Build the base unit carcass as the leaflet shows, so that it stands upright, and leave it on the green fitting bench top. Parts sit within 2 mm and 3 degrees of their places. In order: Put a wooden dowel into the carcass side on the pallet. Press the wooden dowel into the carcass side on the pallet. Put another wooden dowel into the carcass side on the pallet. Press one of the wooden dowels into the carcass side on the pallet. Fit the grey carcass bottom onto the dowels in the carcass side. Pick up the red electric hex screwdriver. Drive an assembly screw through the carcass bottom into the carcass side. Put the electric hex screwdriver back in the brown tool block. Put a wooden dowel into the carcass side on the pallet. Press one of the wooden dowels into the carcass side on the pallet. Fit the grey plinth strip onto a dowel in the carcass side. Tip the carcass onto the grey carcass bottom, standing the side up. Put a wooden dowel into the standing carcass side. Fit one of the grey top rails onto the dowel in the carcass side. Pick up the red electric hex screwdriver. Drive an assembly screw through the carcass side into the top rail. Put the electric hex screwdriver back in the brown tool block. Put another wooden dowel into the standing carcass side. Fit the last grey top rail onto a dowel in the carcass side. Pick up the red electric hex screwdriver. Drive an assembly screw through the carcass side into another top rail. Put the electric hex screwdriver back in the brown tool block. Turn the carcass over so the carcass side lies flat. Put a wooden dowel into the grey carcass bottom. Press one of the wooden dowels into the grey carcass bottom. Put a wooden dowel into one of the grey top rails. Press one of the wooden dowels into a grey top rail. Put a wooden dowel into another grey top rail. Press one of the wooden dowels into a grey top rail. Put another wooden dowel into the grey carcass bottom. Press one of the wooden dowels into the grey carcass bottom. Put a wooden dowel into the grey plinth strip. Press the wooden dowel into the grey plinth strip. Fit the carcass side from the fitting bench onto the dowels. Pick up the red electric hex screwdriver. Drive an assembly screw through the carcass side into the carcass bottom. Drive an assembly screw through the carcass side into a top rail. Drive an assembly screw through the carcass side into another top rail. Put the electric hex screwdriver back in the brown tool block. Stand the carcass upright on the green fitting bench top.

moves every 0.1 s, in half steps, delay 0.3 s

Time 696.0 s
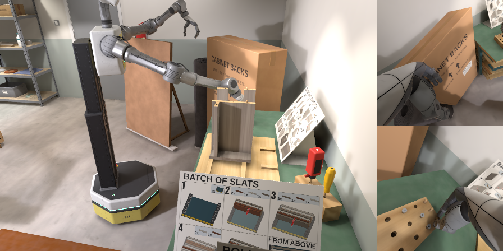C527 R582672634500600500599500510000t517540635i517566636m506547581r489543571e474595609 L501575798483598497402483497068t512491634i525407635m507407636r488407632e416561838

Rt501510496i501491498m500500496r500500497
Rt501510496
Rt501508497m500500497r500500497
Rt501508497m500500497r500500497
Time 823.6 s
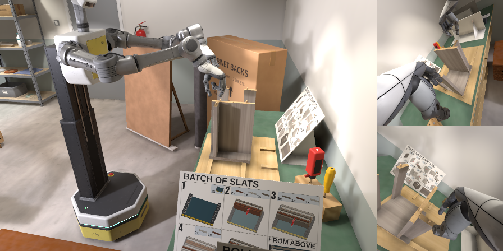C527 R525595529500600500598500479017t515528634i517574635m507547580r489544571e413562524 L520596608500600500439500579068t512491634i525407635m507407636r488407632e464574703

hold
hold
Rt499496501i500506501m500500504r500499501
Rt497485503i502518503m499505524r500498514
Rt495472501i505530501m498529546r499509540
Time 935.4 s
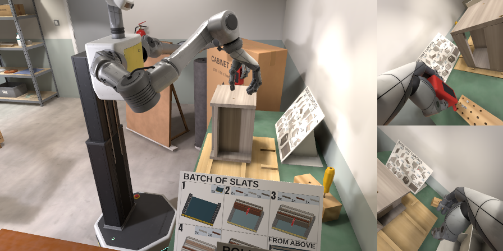C527 R544575480483598504598517496044t514521634i525580635m507581636r489581631e458561440 L574611642501600501432501574035t514475634i528425635m509423636r489431631e490585713

L497490490t501451477i496530488r500503499
Lt501451477r500495502
Lt500451477r500493502
Lt500451477i499531488r500496501
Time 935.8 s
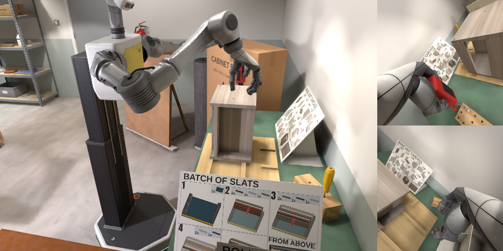C527 R544575480483598504598517496044t514521634i525580635m507581636r489581631e458561439 L574607636501600501432501574035t514475634i525425635m508423635r489437629e494585710

Lt500451478i499531488r500503499 B497499500
Lt500451477r500506498 B486497500
Lt500450477i494528489r500504499 B471495500
Lt500450477r500497501 B458492499
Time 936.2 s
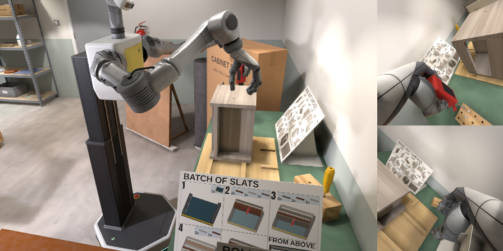C527 R544575480483598504598518496044t514521634i525580635m507581636r489581631e457561439 L574607636501600500432501574035t514475634i528425635m508423635r489432631e494585710

Lt501451477i495529488r500494502 B451490499
Lt501451477i497530488 B449489500
Lt501451477r500501500 B453490500
Lt501451477m498520492r500505498 B462493499
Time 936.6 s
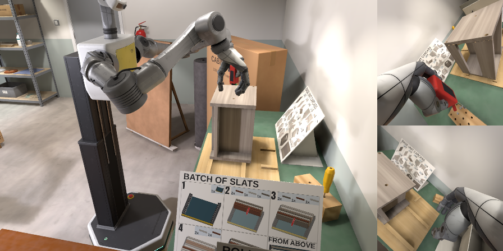C527 R526574480483598504598517495044t514521634i525580635m507581636r489581631e439560439 L556607636502600500433501574035t514475634i525425635m508423635r489433631e476584711

L511504498t501451477i495529489r500504499 B477496499
Lt501450477r500499500
Lt501451477
Lt501451477r500496501
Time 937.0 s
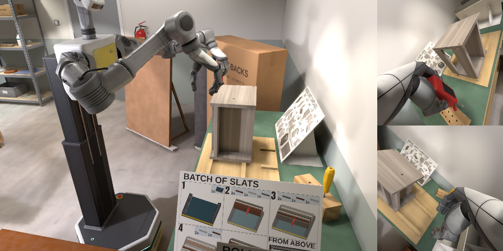C527 R508574480483598504598517495044t514521634i525580635m507581636r489581631e423561440 L539606636502600500433501574035t514475634i527425635m508423635r489435630e461585710

Lt501451477i496530488r500501500
Lt501451477r500504499
Lt501451477
Lt501451477i498531488r500499500
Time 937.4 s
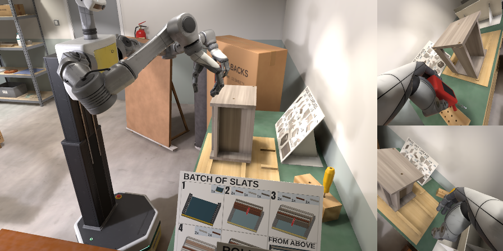C527 R510575480482598504598518495044t514521634i525580635m507581636r489581631e423561440 L541607636501600500433500574035t514475634i525425635m507423635r489432631e460585710

Lt501450477r500495501
Lt501450477
Lt500451477i496530488r500503499
R497500507501500498500t500503500i500498500m500497500r500497500 L495486496t500451477r500507498
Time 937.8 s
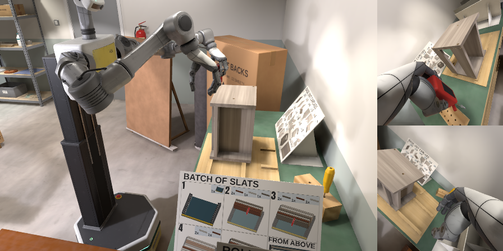C527 R509575480483598504598517495044t514521634i525580635m507581636r489581631e423561440 L539607636502600500433501574035t514475634i526425635m507423635r488433630e460585710

R504506529506504496500t501505500i500494500m500494500r500495500 L493460484t500451477
R515516555511508494500t501505500r500495500 L496434471t500451477r500499501
R528526577514510491500t501505500i500495500m500494500r500495500 L501414460t500451477r500493502
R534532588516512487500t501504500i500496500m500495500r500495500 L504402452t500451477
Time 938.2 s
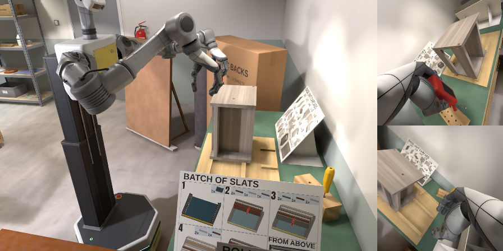C527 R510576483484599506599516494039t514523634i525578635m507578636r489579631e424562441 L540603635502600500433501574035t514475634i525425635m507423635r488437629e462583710

R535532593518512486500t501504500i500496500r500496500 L502394449t500451477r500496501
R532530596518512486500t500507498i499496499m500497499 L498392450t500451477r500506498
R530530595518512486500t500500499i499500500m500499500 L495392451499500497500t500451477
R529530593518512488500t500501500i500499500m500499500 L497394452t500451477
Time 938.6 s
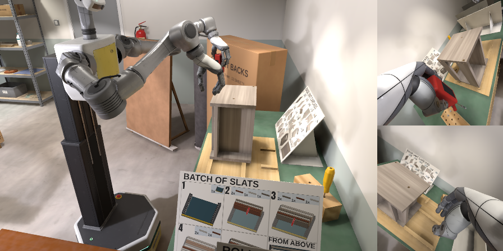C527 R518582503493598519599509487027t515529634i525572635m507571636r489572631e432570446 L541584625501600501433500574035t514475634i525425635m507423635r488430631e472574702

R530528589518510488500t500509498i500495499m500497499 L498396450t500451477r500497501
R526530577515510489500t502519495i499490497m500495498 L501400442t500451477r500494502
R515536551510506491500t500498501i500501501m500501500 L501412430t500451477r500495502
R506542524506504496500 L501426415t500451477r500501500
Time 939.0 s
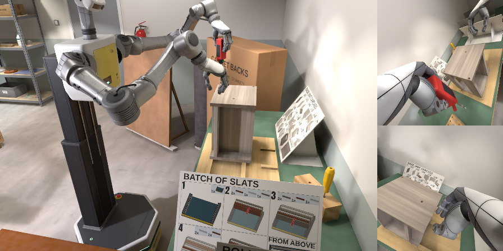C527 R526589524504595532598502480021t516532633i525569635m507569635r489572631e441580456 L541561614502600500433501574035t514475634i525425635m507423635r488436629e481562690

R500538506m500504501 L500446399t500451477r500504499
R496532499 L500464390499500497500t500451477r500502499
R496516499 L501482387t500451477r500498500
L502492389t500451477r500496501
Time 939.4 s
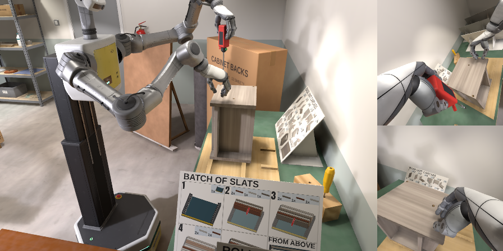C527 R529597532509593536597500476022t515532634i524570636m507570635r489572631e443588460 L543545596501600500433501574035t514475634i525425635m507423635r488434631e490551673

L502496389499500497500t500451477r501500500
L502496389t500451477r500505499
L502496389t500451477
L502496389t500451477r499500500
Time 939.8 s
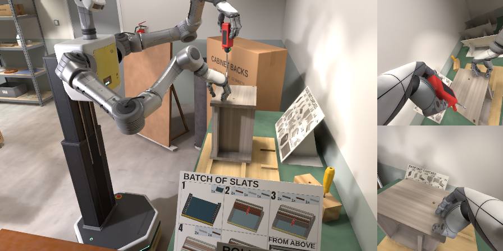C527 R529600532509593536597500476024t515531634i524570636m507571635r489572631e442590460 L544543571502600500433501574035t514475634i525425635m507423635r489432631e495546653

R496498500 L503496392498500495500t500451477r500495501
L503502405t500451477
L502516434t499451477r501499500
L499530463t499451477r500505498
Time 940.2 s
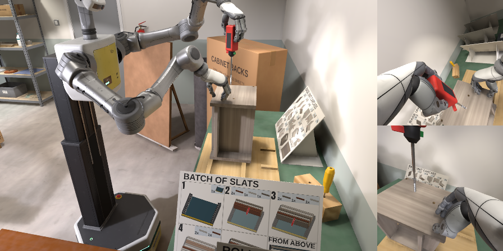C527 R529600531509593536597500476024t515531634i524570636m507571635r489572631e442590460 L546543547503600500433502574035t514475634i525425635m507423635r488434630e495542631

L500536489t499451477r500507498
L499530502t499451477r500504499
L499516504t499451477r500498501
Lt499451477r500493502
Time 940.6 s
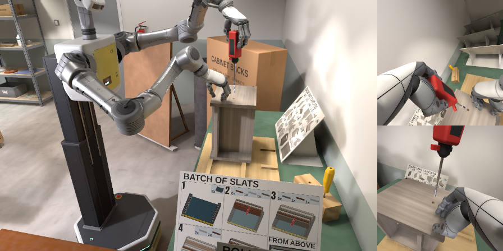C527 R529600531509593536597500476024t515531634i524570636m507571635r489572631e442590460 L546549536504600500433503574035t514475634i525425635m507423635r489436629e495545624

Lt499451477
Lt499451477r500499500
Lt499451477r500507498
Lt499451477r500507498
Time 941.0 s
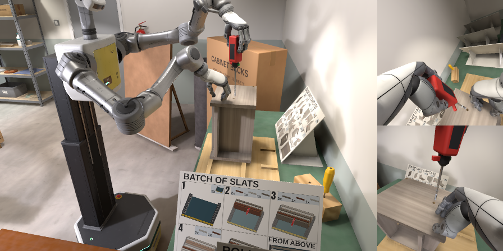C527 R529600531509593536597500476024t515531634i524570636m507571635r489572631e442590460 L546551536504600500433503574035t514475634i525425635m507423635r489431631e495546624

L497496507t499451477r500503499
L496498509t499451477r500494502
Lt499451477
Lt499451477r500496501
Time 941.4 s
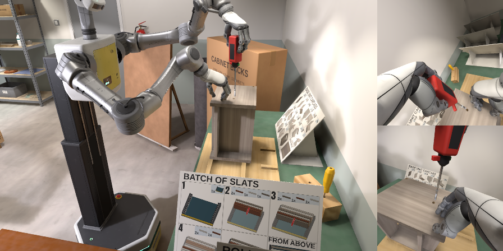C527 R529600531509593536597500476024t515531634i524570636m507571635r489572631e442590460 L546551536504600500433503574035t514475634i525425635m507423635r489437629e495547624

Lt499451477r500503499
Lt499451477r500505498
R497502501 Lt499451477r500505499
R497510503 Lt499451477r500500501
R497516503 Lt499451477r500497501
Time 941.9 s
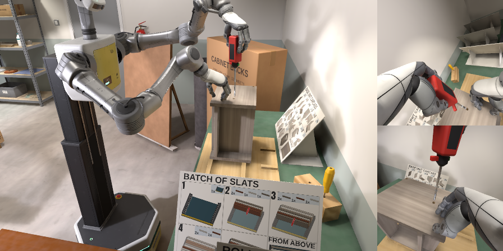C527 R529600531509593536597500476024t515531634i524570636m507571635r489572631e442590460 L546551537504600500433503574035t514475634i525425635m507423635r489433630e495547625

R499516504 Lt499451477r500495501
R497518501 Lt499451477
R497524503 Lt499451477r500501500
R497528503 Lt499451477r500505498
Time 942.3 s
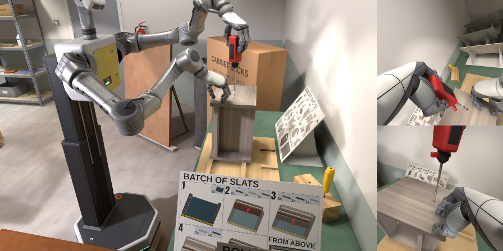C527 R529602531509593536597500476024t515531634i524570636m507571635r489571631e441591460 L546551537504600500433503574035t514475634i525425635m507423635r489434631e495547625

Lt499451477
Rr498501503 Lt499451477r500499500
Lt499451477r500498501
Rr498502504 Lt499451477r500499501
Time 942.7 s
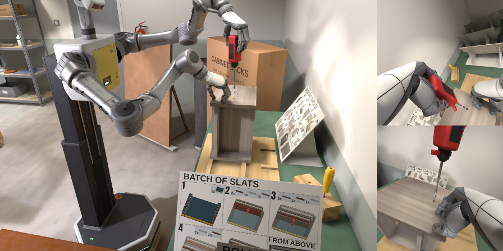C527 R529602531511593535597497476024t515531634i524570636m507571635r490570629e441592461 L546551537504600499433503574035t514475634i525425635m507423635r489435630e495547625

L500496500502500501500t499451477r500501500
Rr498503505 L503498499502500505500t499451477r501500500
L506502496502500507500t499451477r500498501
Rr498504504 L504504495t499451477
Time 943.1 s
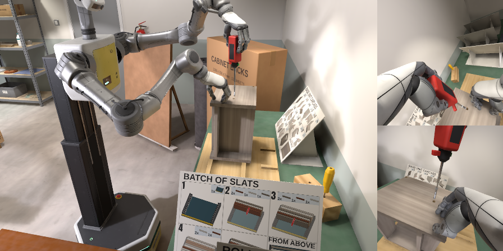C527 R529602531511593534597497476024t515531634i524570636m507571635r489570629e441592461 L546551537504600500433503574035t514475634i525425635m507423635r489434630e495547624

Rr497504504 L503504499t499451477r500499500
Rr497505504 L502504501t499451477r500498500
L499502502t499451477r500499500
Rr497506504 L497502501t499451477r500502499
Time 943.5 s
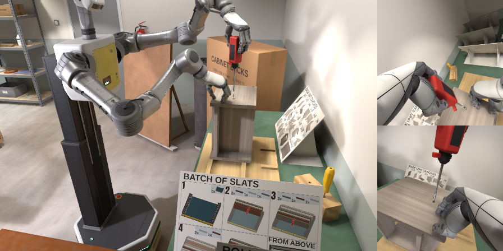C527 R529602531511593534597497477024t515531634i524570636m507571635r489569631e441592461 L547552536501600501433500574035t514475634i525425635m507423635r489433631e495546623

L500502500t499451477r500505499
L500502500t499451477r500504499
Rr498507504 L500500500t499451477r500500501
Lt499451477r500495501
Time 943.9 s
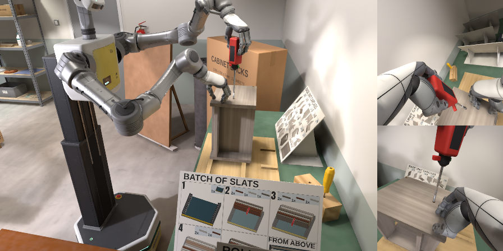C527 R529602532511593534597497477024t515531634i524570636m507571635r489570631e441592461 L547554536501600501433500574035t514475634i525425635m507423635r489433630e495547623

Lt499451477
Rr498508504 Lt499451477
Lt499451477r500504499
L501498498t499451477r500507498
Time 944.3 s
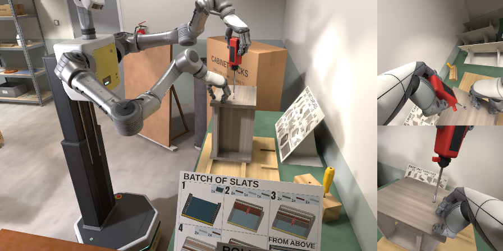C527 R529602532511593534597497477024t515531634i524570636m507571635r489570631e441592461 L547554536501600501433500574035t514475634i525425635m507423635r489433631e495548623

Rr498508504 L501498496t499451477r500506498
Rr498509504 L501500496t499451477r500497501
Lt499451477r500494502
L500498500t499451477
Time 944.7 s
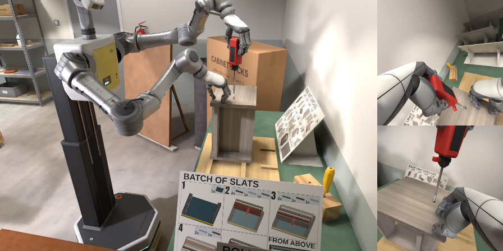C527 R529602532511593534597497476024t515531634i524570636m507571635r489570631e441592461 L547554536501600501433500574035t514475634i525425635m507423635r489437629e495547623

Lt499451477r500500499
Rr497509504 Lt499451477r500504499
Rr497510504 Lt499451477r500505498
L501498503t499451477r500505499
L501500503t499451477r500498501
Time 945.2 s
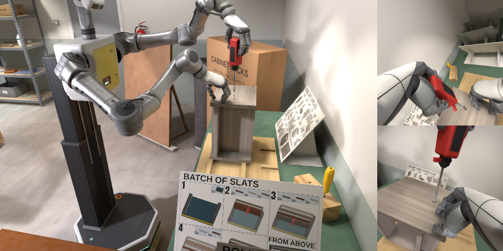C527 R529602531511593534597497476024t515531634i524570636m507571635r489570631e441592461 L547554536501600501433500574035t514475634i525425635m507423635r489432630e495547622

Lt499451477r500496501
Rr497510504 L502502501t499451478r500494502
L500506500t499451478r500498500
L500506500t499451477r500504499
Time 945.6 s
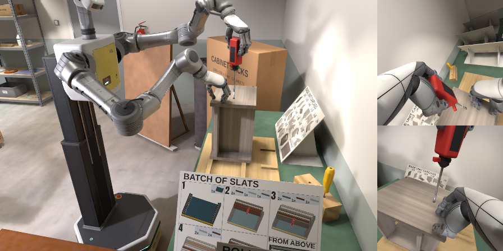C527 R529602532511593534597497476024t515531634i524570636m507571635r489571631e441592461 L547554536501600501433500574035t514475634i525425635m507423635r489435630e495548623

Rr497511504 L500506500t499451477
L500504500t499451477
Lt499451478r500497501
Lt499451478r500495501
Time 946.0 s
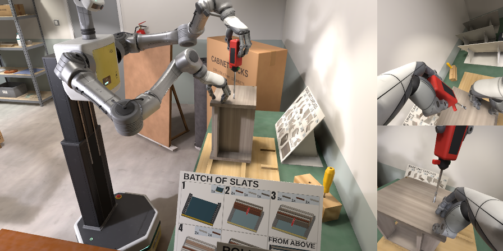C527 R529602532511593534597497476024t515531634i524570636m507571635r488571631e441592461 L547556536501600501433500574035t514475634i525425635m507423635r489434630e495549623

Rr498511504 Lt499451478
Lt499451477r500501500
Lt499451477r500507498
L500502500t499451478
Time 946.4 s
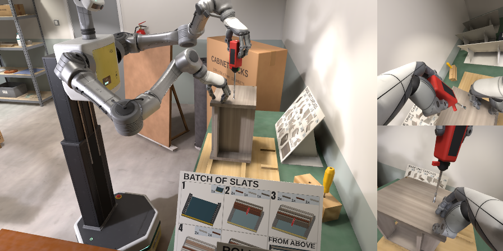C527 R529602532511593534597497476024t515531634i524570636m507571635r488571631e441592461 L547556536501600501433500574035t514475634i525425635m507423635r489432631e495549623

Rr497512504 L500506500t499451478r500499500
L502506501t499451478r500494502
L502506501t499451477
L500508500t499451478r500499500e500498504
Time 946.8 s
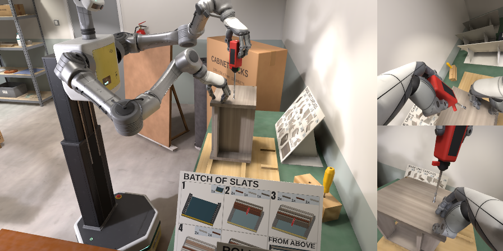C527 R529602532511593534597497476024t515531634i524570636m507571635r489571631e441592461 L547557536501600501433500574035t514475634i525425635m507423635r489437629e495550623

L500508500t499451478r500503499e500498504
L500504500t499451478r500504499e500504496
Re494510498 L500506500t499451478r500503499e500506496
L500508500t499451477r500498500
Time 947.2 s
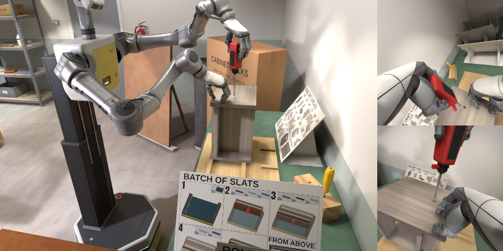C527 R529602532511593534597497476024t515531634i524570636m507571635r489571631e441592461 L547559536501600501433500574035t514475634i525425635m507423635r489432631e496550625

L502510501t499451477r500496501
L502514501t499451477r500498501
L503516499t499451477m499520492r500504499
Rr498511505 L503518499t499451477
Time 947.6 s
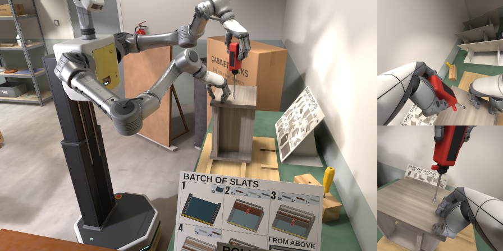C527 R528602532511593534597497476024t515531634i524570636m507571635r489572631e441591460 L547559536501600500433501574035t514475634i525425635m507423635r489434630e496551625

L504518500t499450477r500501500
L504518500t499450477r500495501
L504518500t499450477r500494502
Lt499450477r500498501
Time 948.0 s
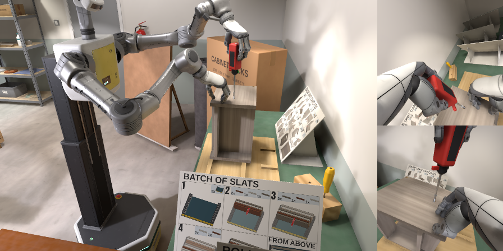C527 R528602532511593534597497476024t515531634i524570636m507571635r489572631e441591460 L547559536502600500432501574035t514476634i525425635m507424635r488436630e496551625

Rr497510504 L502518501t499450477r500505498
L502518501t499450477r500505498
L504518500t499450477r500501500
Lt499450477r500498501
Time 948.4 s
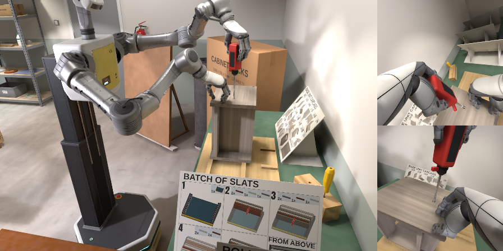C527 R528602532511593534597497476024t515531634i524570636m507571635r489572632e441591460 L547560536501600500432501573035t514475634i525425635m507424635r488431631e496551625

L503516499t499450477r500497501
Lt499450477r500496501
L502516501t499450477r500498500
Lt498450477r500502499
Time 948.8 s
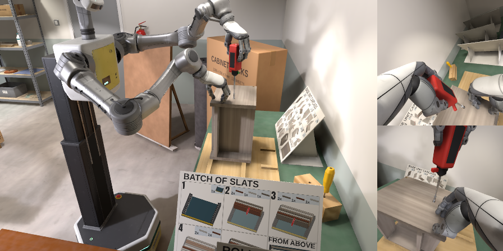C527 R528602532511593534597497476024t515531634i524570636m507571635r489571632e441591460 L547560536501600500432501573035t514475634i525425635m507424635r488434631e496552625

Lt498450477r500505499
Rr497511503 L503514499t498450477r500505499
L503514499t498450477r501500500
Lt498450477i498531488r500493502
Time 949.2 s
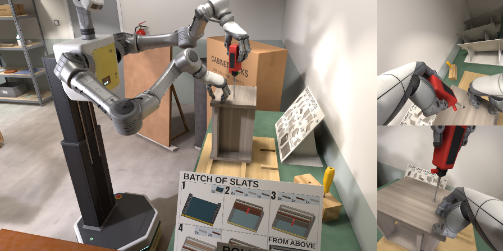C527 R528602532511593534597497476024t515531634i524570636m507571635r489571632e441591460 L547561536501600500432501573035t514475634i524424635m506424635r488433630e496552625

L503514499t498450477
Rr497510504 Lt498450477i497530488r500498501
Lt498450477i495528489r500507498
L502514501t498450477
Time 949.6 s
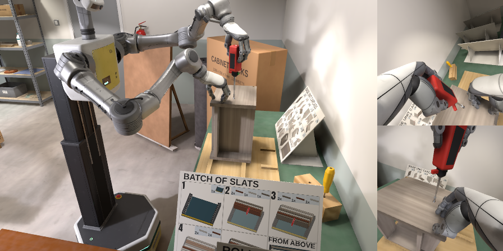C527 R528602532511593534597497476024t515531634i524570636m507571635r489572631e441591460 L547561536501600500431501573035t514475634i527425635m507424635r489432631e496552625

Lt498450477i496529489r500501499
L501514498t498451478r500495501
Rr497510505 Lt498451478
L501514498t498451477r500501500
